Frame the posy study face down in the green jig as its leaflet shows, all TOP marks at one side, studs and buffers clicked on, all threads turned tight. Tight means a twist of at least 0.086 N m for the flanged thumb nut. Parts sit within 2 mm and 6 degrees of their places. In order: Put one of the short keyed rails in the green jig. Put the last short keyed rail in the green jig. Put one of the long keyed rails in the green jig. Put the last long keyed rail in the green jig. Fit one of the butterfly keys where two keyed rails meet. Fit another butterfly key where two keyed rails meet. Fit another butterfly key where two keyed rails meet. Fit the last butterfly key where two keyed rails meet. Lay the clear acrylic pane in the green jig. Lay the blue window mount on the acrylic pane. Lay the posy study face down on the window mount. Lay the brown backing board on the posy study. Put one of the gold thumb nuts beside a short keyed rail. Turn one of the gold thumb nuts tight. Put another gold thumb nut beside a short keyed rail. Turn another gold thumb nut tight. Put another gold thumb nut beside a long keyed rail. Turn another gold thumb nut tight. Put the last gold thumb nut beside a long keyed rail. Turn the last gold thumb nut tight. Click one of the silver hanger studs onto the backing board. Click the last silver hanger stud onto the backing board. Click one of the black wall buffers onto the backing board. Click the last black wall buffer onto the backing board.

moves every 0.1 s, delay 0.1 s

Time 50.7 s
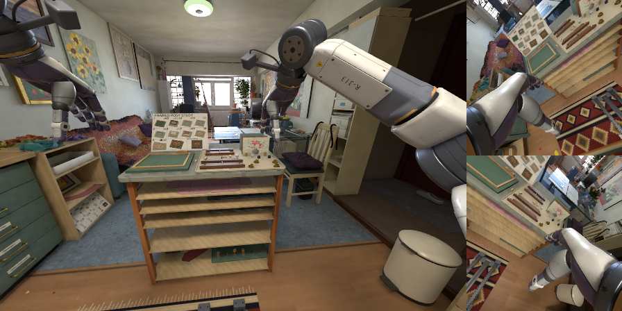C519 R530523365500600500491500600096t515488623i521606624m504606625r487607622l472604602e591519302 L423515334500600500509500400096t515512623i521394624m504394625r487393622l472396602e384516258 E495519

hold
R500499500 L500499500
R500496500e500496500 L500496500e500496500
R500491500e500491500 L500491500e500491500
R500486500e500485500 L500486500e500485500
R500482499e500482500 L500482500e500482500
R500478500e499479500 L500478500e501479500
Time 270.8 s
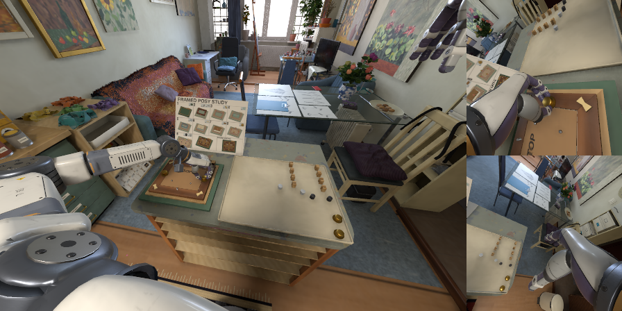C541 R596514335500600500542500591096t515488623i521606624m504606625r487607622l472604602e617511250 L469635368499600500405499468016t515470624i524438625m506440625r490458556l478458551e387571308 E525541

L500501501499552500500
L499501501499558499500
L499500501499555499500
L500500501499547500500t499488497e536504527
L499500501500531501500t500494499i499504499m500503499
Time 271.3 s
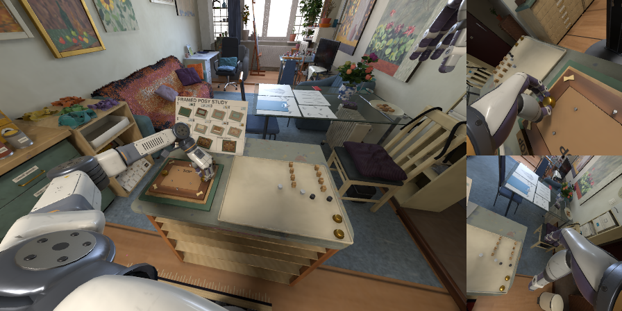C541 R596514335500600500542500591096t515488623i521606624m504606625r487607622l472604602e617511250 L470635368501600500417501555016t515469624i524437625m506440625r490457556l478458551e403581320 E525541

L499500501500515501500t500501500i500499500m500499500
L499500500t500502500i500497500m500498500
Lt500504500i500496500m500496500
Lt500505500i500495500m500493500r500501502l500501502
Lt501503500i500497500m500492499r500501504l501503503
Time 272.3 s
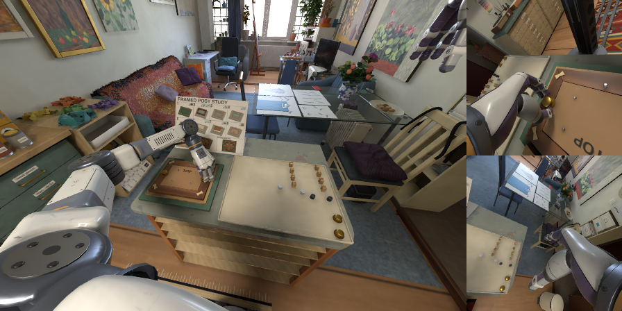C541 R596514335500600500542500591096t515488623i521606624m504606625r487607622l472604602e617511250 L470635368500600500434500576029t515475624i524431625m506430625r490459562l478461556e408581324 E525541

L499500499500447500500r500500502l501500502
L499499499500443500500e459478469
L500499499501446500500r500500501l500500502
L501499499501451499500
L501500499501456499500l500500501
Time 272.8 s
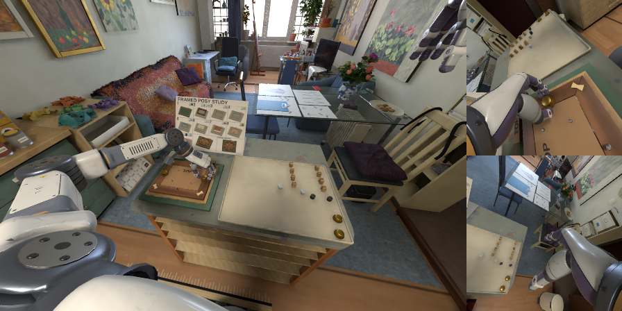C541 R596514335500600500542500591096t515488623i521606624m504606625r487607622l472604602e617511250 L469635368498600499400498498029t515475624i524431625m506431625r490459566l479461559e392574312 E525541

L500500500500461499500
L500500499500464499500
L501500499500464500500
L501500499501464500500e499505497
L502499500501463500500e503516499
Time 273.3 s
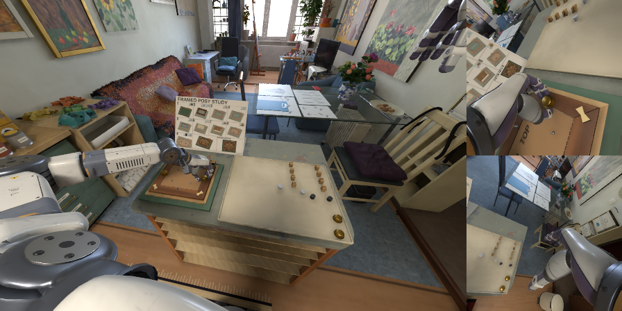C541 R596514335500600500542500591096t515488623i521606624m504606625r487607622l472604602e617511250 L469636367499600499425499434029t515475624i524431625m506431625r490460566l479461559e386568306 E525541

L501500501500461500500e507526501
L500500501500452500500
L500500501500442501500t500495500i500505500m500504500
L501499501501437501500
L501500501500438501500i500505500m500504500
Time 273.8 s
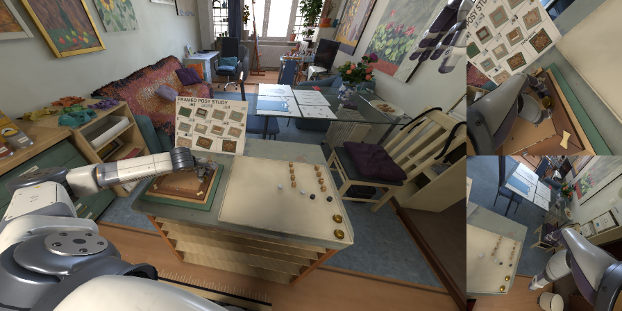C541 R596514335500600500542500591096t515488623i521606624m504606625r487607622l472604602e617511250 L470636367501600499494499400027t515474624i524432625m506431625r490460566l479461559e392582308 E525541

L501500501500447501500t500501500i500505500m500504500
L501500500500460502500i500505500m500504500
L500500499499477502500i500506500m500504500
Lt500499500i500501500m501500500
Lt501494499i499503499m500502499r500500499
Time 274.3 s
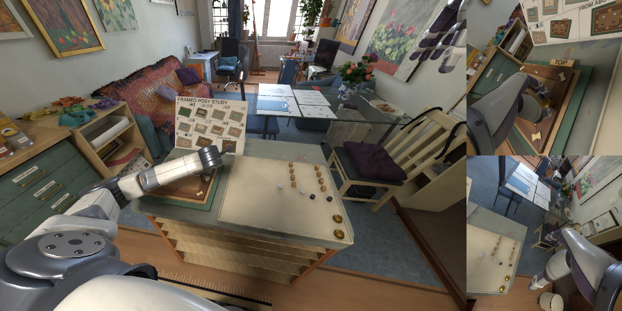C541 R596514335500600500542500591096t515488623i521606624m504606625r487607622l472604602e617511250 L470635367500600500568500426019t515473624i524440626m506437625r490460566l479461559e411599316 E525541

L500501499500500500500t501489498i498505498m500504498r500500497l501500497
Lt501485496i498508497m499507497
Lt501487496r500500497
L500500500500509500500t501486496i499509497m500507498r500500497l501500497
L499500500500524500500
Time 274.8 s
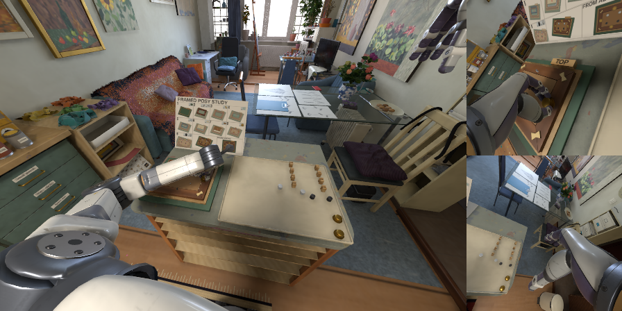C541 R596514335500600500542500591096t515488623i521606624m504606625r487607622l472604602e617511250 L470635367500600500569500427016t515470624i524440626m506438625r490460563l479461557e411599316 E525541

L499500500500540500500t501489497i499507498m500506498r500500497e462472487
L499500500500553500500t501490497i498506498m500505498r500500497l500500498
L499500499499561500500t500488497l500500498
L498501499499564499500t500486496i498507498m500505498r500499497l500499498
L498500499500558499500i498508497m500506498e470454484
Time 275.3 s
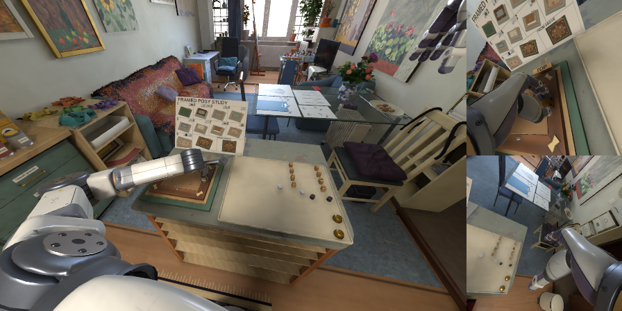C541 R596515335500600500542500591096t515488623i521606624m504606625r487607622l472604602e617511250 L470636367499600499503499400016t516471624i524440625m506439625r491460559l479461553e394585310 E525541

L498500500500548499500l500499499
L498501501500541499500i498509497r499499499l500499499
L498501501500539499500
L498500501500538499500
L498500502500538499500r500498499l500499500
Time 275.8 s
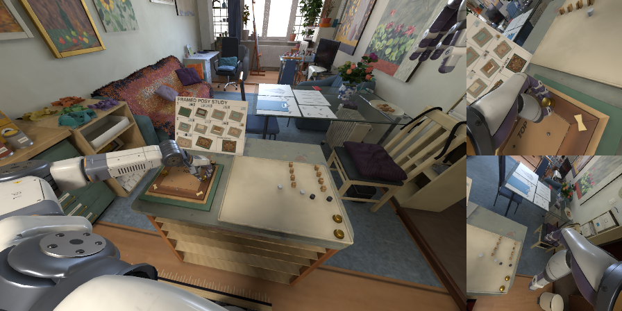C541 R596514335500600500542500591096t515488623i521606624m504606625r487607622l472604602e617511250 L470635367499600499427499432016t516470624i524440626m506438625r490458556l479459551e385571305 E525541

L498501502500540499500
L498501502500544499500
L498500502500548500500
L499501503500553500500
L499501503499558500500t498487496m500507497
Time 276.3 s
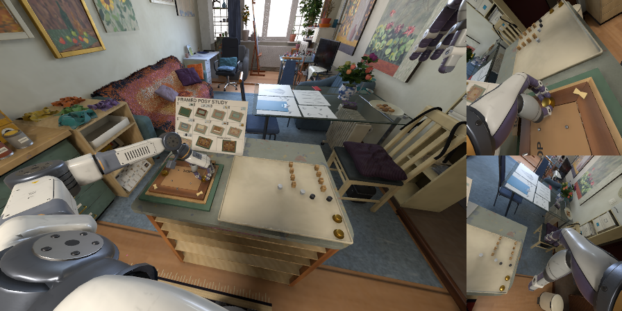C541 R596514335500600500542500591096t515488623i521606624m504606625r487607622l472604602e617511250 L470635367500600500400500499016t516470624i524440626m506438625r490457556l478458551e391577311 E525541

L499500502499556500500
L500500502499548500500t498488497e538505528
L500500502500532500500t500494499i499504499m500504499
Lt501500500i500499500m499500500
L499500501500504501500t501502500i500497500m500498500
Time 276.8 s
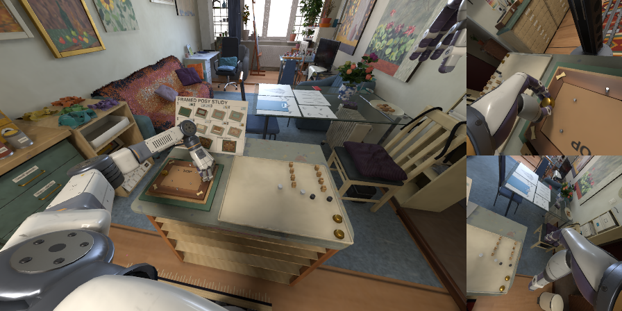C541 R596514335500600500542500591096t515488623i521606624m504606625r487607622l472604602e617511250 L470636367501600500433501574016t515470624i524440626m506438625r490457556l478458551e409583324 E525541

Lt500504500i500496500m500496500
L500500501t500506500i500492500m500494500r500502502l500501502
Lt499503500i499492499r500501504l501502503
Li500496499r500502507l501502506
Li500500499m500500499l500500504
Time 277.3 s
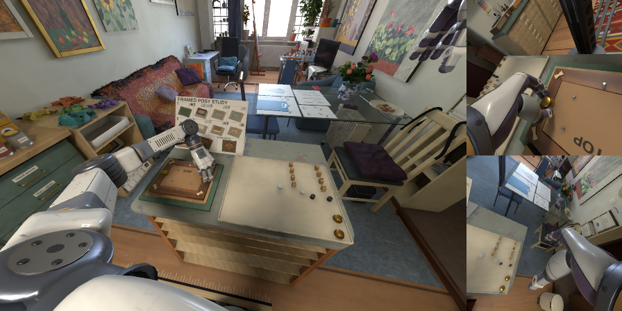C541 R596514335500600500542500591096t515488623i521606624m504606625r487607622l472604602e617511250 L469635368500600500435500576029t516475624i524431626m506431626r490458558l478459553e410583324 E525541

L500500500500491500500i500502500r500500504l500500503
L500500500500476500500m500501500r500500502l500500502
L499501499500460500500r500500502
L499500499501447500500e458484471
L499499499501443500500r500501501l500500501
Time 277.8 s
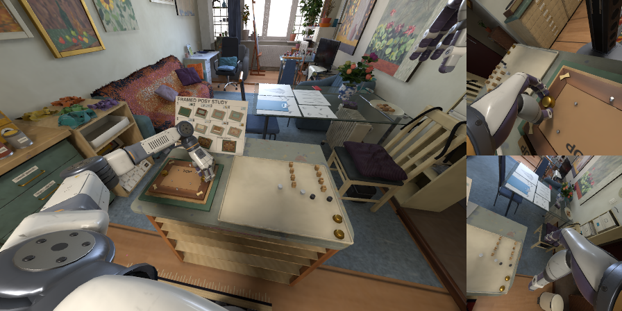C541 R596514335500600500542500591096t515488623i521606624m504606625r487607622l472604602e617511250 L469636368499600499416500554029t515475624i524431625m506431625r490459564l478460558e403583320 E525541

L500499499500445499500r500501501
L501499500501449499500
L501500500501455499500l501501501
L500500500501460499500
L500500499500463499500
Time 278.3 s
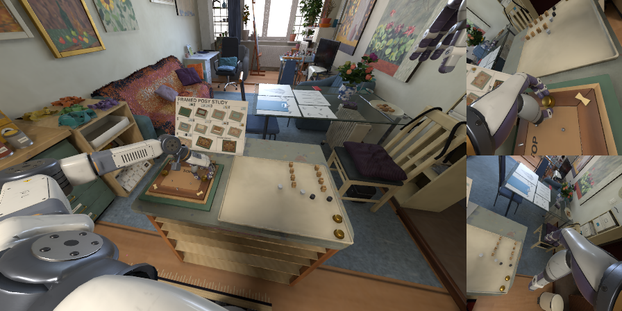C541 R596514335500600500542500591096t515488623i521606624m504606625r487607622l472604602e617511250 L469636368499600499406499465028t515475624i524432625m506431625r490460566l478460559e388572307 E525541

L501500499500463500500
L501500499500462500500e500512496
L501499500501461500500e504526496
L500500501501455500500e512540499
L500500501500446500500
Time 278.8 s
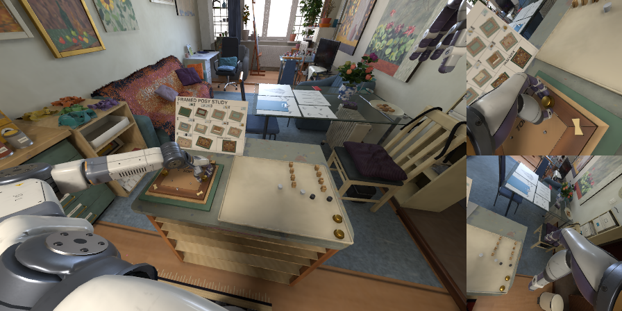C541 R596514335500600500542500591096t515488623i521606624m504606625r487607622l472604602e617511250 L470636367500600499448499415029t515475624i524432625m506431625r490460566l479461560e386575304 E525541

L500500501500439500500t500495500i500504500m500505500
L501500501500437501500
L501500500500442501500i500504500m500505500
L501500500499452502500t500501500i500504500m500505500
L501500500499467502500i500504500m500505500
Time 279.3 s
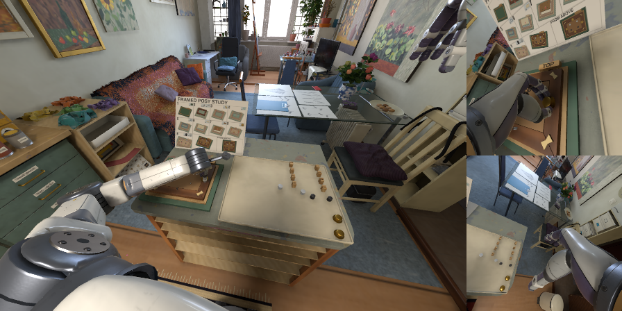C541 R596514335500600500542500591096t515488623i521606624m504606625r487607622l472604602e617511250 L470635367502600500544500410021t515472624i524435625m506436625r490460566l479461560e404599310 E525541

L501500499499483501500i500504500m500506500
Li500505500m500500499
Lt501494499i500501499m500503498l500500499
Lt501488497i499503498m500505497r500500498l500500498
L501501500500503501500r500500497l501500497
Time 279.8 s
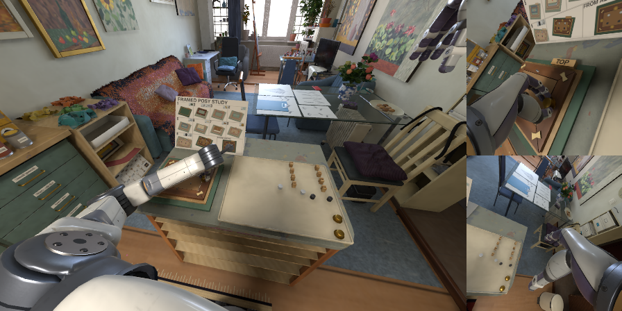C541 R596514335500600500542500591096t515488623i521606624m504606625r487607622l472604602e617511250 L470635367501600500569500428019t515473624i524439626m506439625r490460566l479461560e414605313 E525541

L500500500500515501500i499505499m500506498r500500497
L500500500500530500500r500500497l501500497
L499501500500546500500r500500497
L499501500499556499500t501490498r500500497l500500498
L499501499499562500500t501488497i499506498m500506497r500500497l500500498e448447481
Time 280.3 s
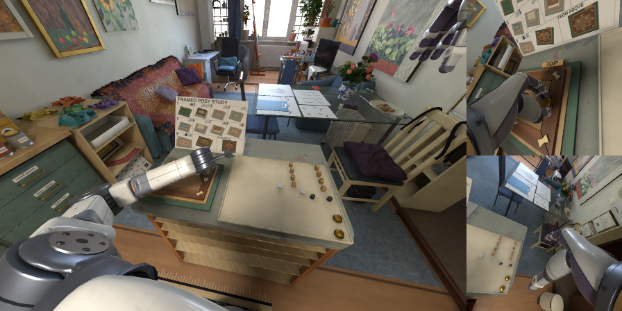C541 R596514335500600500542500591096t515488623i521606624m504606625r487607622l472604602e617511250 L470636368499600500537500407016t515471624i524439625m506440625r490460561l480461555e404599310 E525541

L499501499500561499500t500486496m500507497l500500498
L499501499500555499500i498507497r500499498l500499498
L499501499499546499500
L499501500499541499500r499499498l500499499
L499500500500540499500
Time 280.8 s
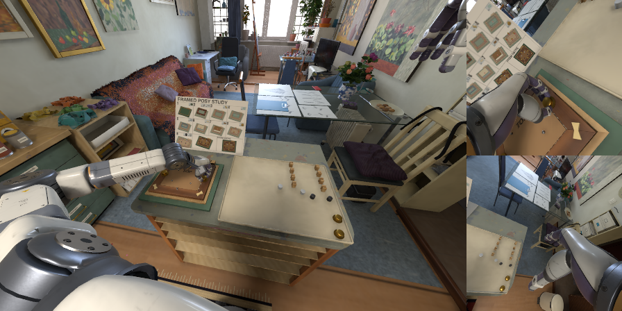C541 R596514335500600500542500591096t515488623i521606624m504606625r487607622l472604602e617511250 L470636367499600500449499414016t515470624i524439625m506440625r491460558l479460553e386577304 E525541

L499500500500539499500
L499500501500539499500t500488497r500498499l500499499
L499501501499543499500
L499501501499549500500
L499501501499553500500
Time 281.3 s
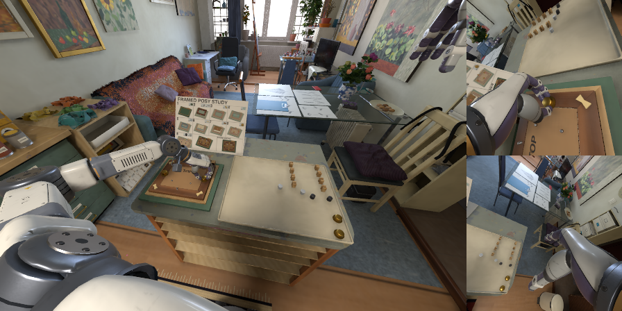C541 R596514335500600500542500591096t515488623i521606624m504606625r487607622l472604602e617511250 L470636368499600500403499475016t515470624i523438625m506440625r490458556l478459551e389578307 E525541

L499501501499558500500e540520531
L499501501499558500500
L499500501499551500500e539504530
L499500501499537500500t500493498i500505499m500505498
L499500501499519501500t500499500i500501500m500501500
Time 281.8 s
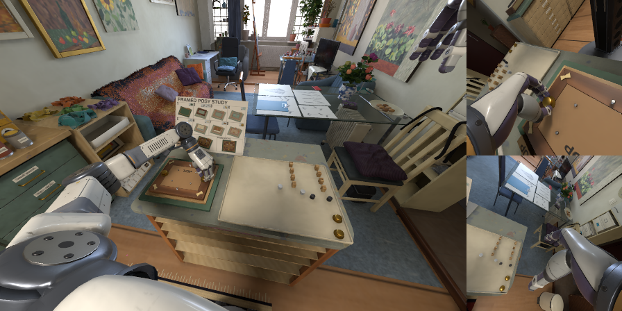C541 R596514335500600500542500591096t515488623i521606624m504606625r487607622l472604602e617511250 L470636368500600500423500564016t515470624i523438625m506440625r490458556l478459551e407587321 E525541

Lt500502500i500498500m500498500
Lt500504500i499496500m500497500
L499500500500500500500t500505500i499496500m500496500
Lt500503500i500497500m500497500
L500500500t500501500i500499500
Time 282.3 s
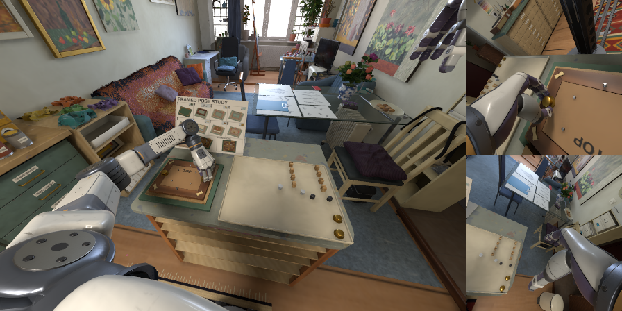C541 R596514335500600500542500591096t515488623i521606624m504606625r487607622l472604602e617511250 L470636368500600500435500576024t515474624i523434625m506436626r490458556l478459551e411587324 E525541

hold
L500500500500495500500m500497500r500500503l500500502
L500500500500481500500i500499500r500501504l500501503
L499501500500465500500r500503505l501502506
L499500499500451500500r500501505
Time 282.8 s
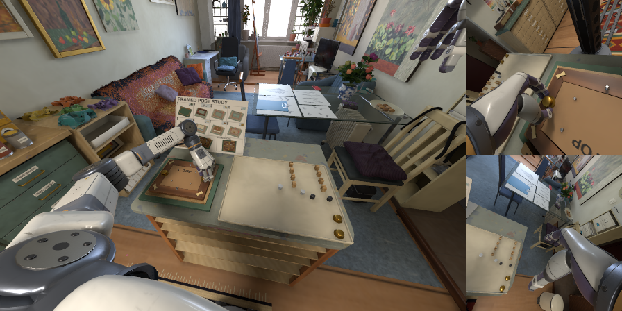C541 R596514335500600500542500591096t515488623i521606624m504606625r487607622l472604602e617511250 L470636368500600500427500569028t515475624i523432625m506432626r490458559l478459553e408587322 E525541

L499499499500443500500r500500504l500500503e456480469
L500499499500444500500r500499503l500500502
L501499499501448500500r500500502l500500502
L501500499501454499500r500500502
L501500499501458499500
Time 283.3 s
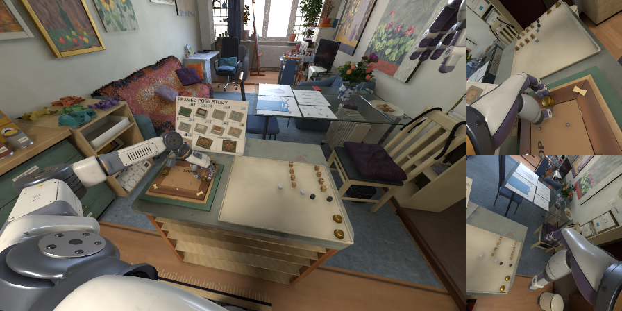C541 R596514335500600500542500591096t515488623i521606624m504606625r487607622l472604602e617511250 L469636368498600499401498485028t515475624i523432625m506431626r490459565l478461559e391578309 E525541

L500500499501461499500
L501500499500462500500e495501493
L501500499500460500500e501519493
L502500500501459500500e507537492
L500500501501453500500e517550495
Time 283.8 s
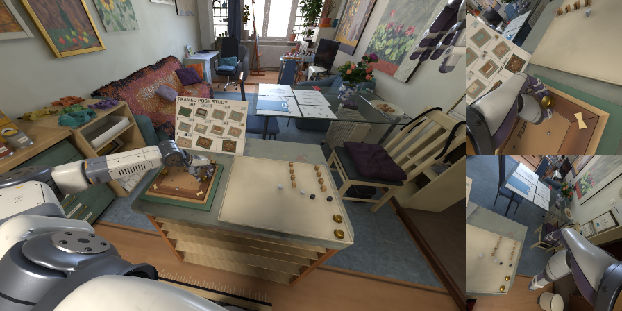C541 R596514335500600500542500591096t515488623i521606624m504606625r487607622l472604602e617511250 L470636367499600499435499424028t515475624i523432625m506431626r490459566l478461559e386576304 E525541

L499500501500445500500
L500500501500439500500t500496500i500505500m500506499
L501500501500437501500
L502500500500444501500t500496500i500505500m500506500
L502500499500456502500t500501500i500505500m500505500
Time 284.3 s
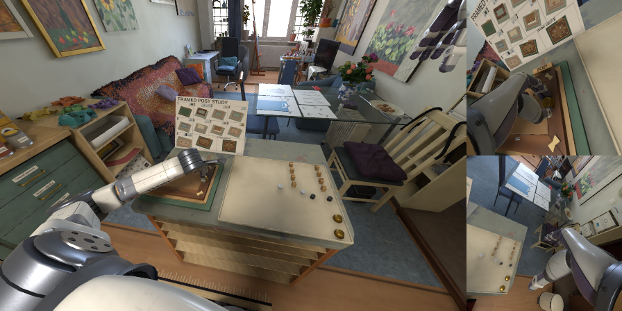C541 R596514335500600500542500591096t515488623i521606624m504606625r487607622l472604602e617511250 L470636367501600500514500401024t515473624i523434625m507434625r490459566l479461559e402602306 E525541

L501501499499467502500i500505500m500505500e528501521
L500501499499481501500i500505500m500501500e510487519
Lt501495499i500501499m500503498
Lt501489497i499503498m499505497r500500497l500500498
L501500499499500500500t501487497i499504498m499506497l501500497
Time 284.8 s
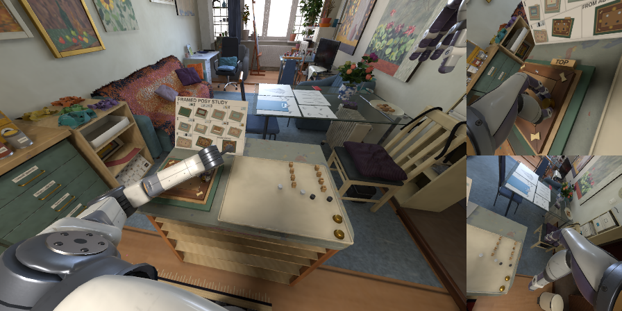C541 R596514335500600500542500591096t515488623i521606624m504606625r487607622l472604602e617511250 L470636367500600501568500427019t515473624i524440626m507438626r490459566l478461559e414605313 E525541

Lt500491498m499505498r500500497
L500499500499508500500r500500497l501499498
L499499499499522500500r500500497l500500498
L499500499500538500500t500491498r500500497l500500498
L499500499500552500500t500489497i499505498m500506498r500500497l500500498e449461484
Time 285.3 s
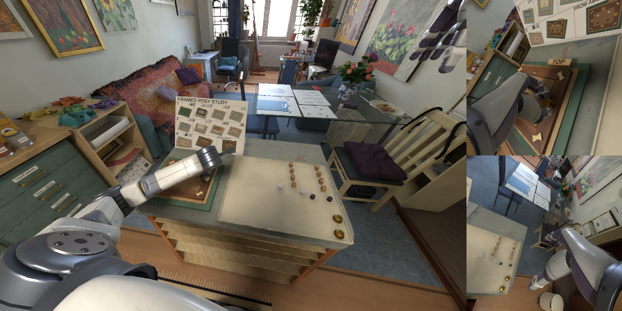C541 R596514335500600500542500591096t515488623i521606624m504606625r487607622l472604602e617511250 L470636367500600499558499419017t515471624i524440625m506439625r490459561l479460556e411604312 E525541

L499500499500560500500t500488497i499506498l500499498
L498500499500563499500m500507498r500499497l500499498
L499500499500558499500t500488497l500499498
L499500500500550499500m500507497e478454495
L499500500499542499500i499507498r499499499l500499499
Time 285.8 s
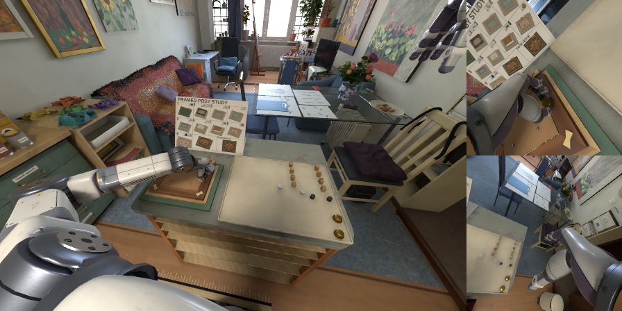C541 R596514335500600500542500591096t515488623i521606624m504606625r487607622l472604602e617511250 L470636367499600499473499404016t516470624i524439625m506439625r490459557l479459552e389582304 E525541

L498500501499539499500e494479501
L498500501500538499500
L498500501500538499500
L498500501500539499500
L498500502500543499500
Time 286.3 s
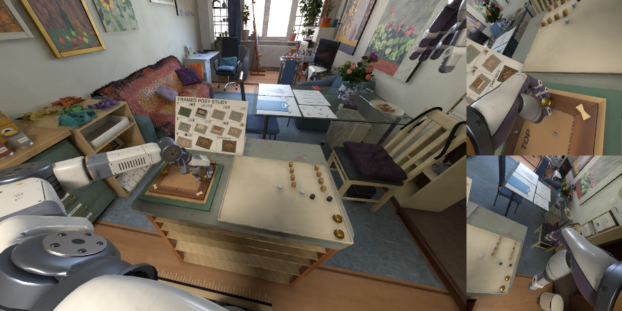C541 R596514335500600500542500591096t515488623i521606624m504606625r487607622l472604602e617511250 L470636367499600499412499452016t516470624i524440625m506439625r490458556l478458551e386573306 E525541

L499500502500547499500t498489497r500499499
L499500502500553499500
L499500502499558500500
L499500502499557500500
L500500502499549500500
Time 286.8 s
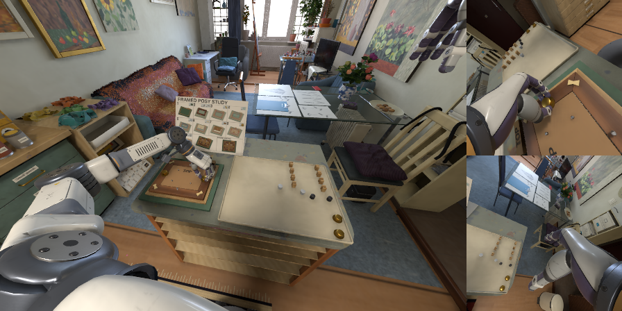C541 R596514335500600500542500591096t515488623i521606624m504606625r487607622l472604602e617511250 L470636367500600500407500536016t515470624i524439625m506438625r490457556l478458551e399584316 E525541

L500499502500533500500t499494499i499504499m500504499
L500499501500516501500t499500500i500501500m501500500
Lt498502500i500498500m500498500
L499500501t498504500i500496500m500496500
Lt499504500i500496500m499496500
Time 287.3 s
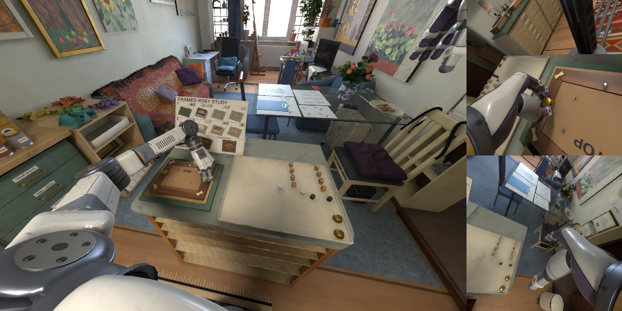C541 R596514335500600500542500591096t515488623i521606624m504606625r487607622l472604602e617511250 L470636367500600500435500576019t516472624i524438626m506437626r490457556l478458551e411587324 E525541

Lt500502500m500497500
Li500497500m500497500r500501501l500501501
Lr500501502l500500503
Lr500500505l500501504
Lt500501500r500501504l501503504
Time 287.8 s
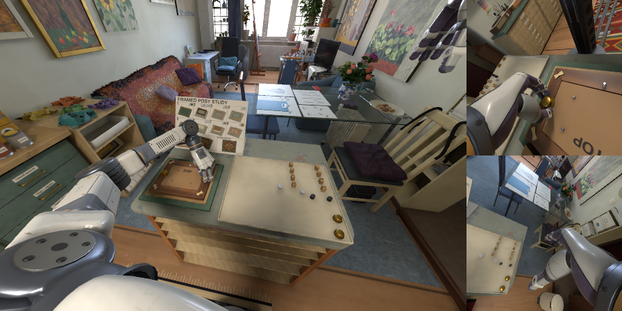C541 R596514335500600500542500591096t515488623i521606624m504606625r487607622l472604602e617511250 L470636368499600500435500576027t515475624i524432626m506432626r490458557l478459552e411587324 E525541

L500500500500492500500i499499500r500501507l501502505e492496496
L500500500500478500500
L499500499500462500500r500501504
L499501498500448500500r500500502l500500501
L499500499501443500500r500500501
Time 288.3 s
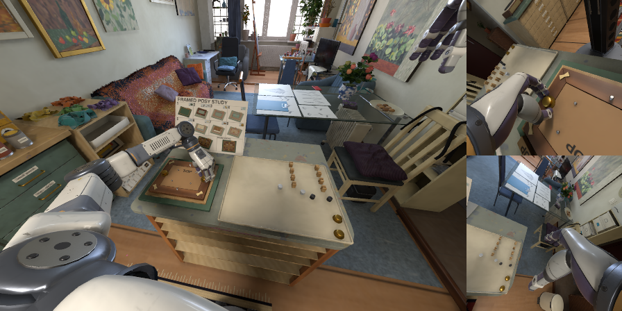C541 R596514335500600500542500591096t515488623i521606624m504606625r487607622l472604602e617511250 L470636368499600499416500555029t515475624i523431626m506431626r490460565l478461559e405585319 E525541

L499499499501445499500
L500499500501449499500
L501499500501454499500
L501500499501459499500
L501500499500462500500
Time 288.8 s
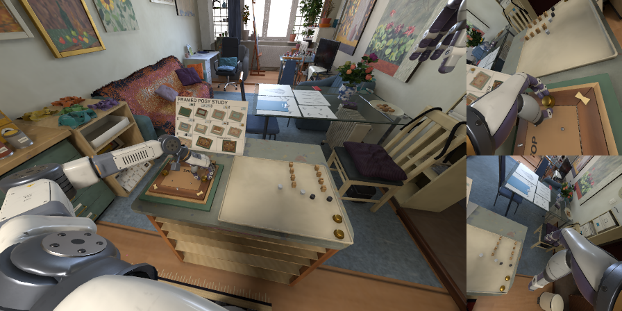C541 R596514335500600500542500591096t515488623i521606624m504606625r487607622l472604602e617511250 L469636368499600499406499466029t515475624i523431626m506431626r490460566l478461559e388576307 E525541

L501500499500462500500e496502494
L501500499500460500500e501518494
L501500500501458500500e507536493
L500500501501452500500e519548498
L500500501500443501500t500498501i500503500m501503500
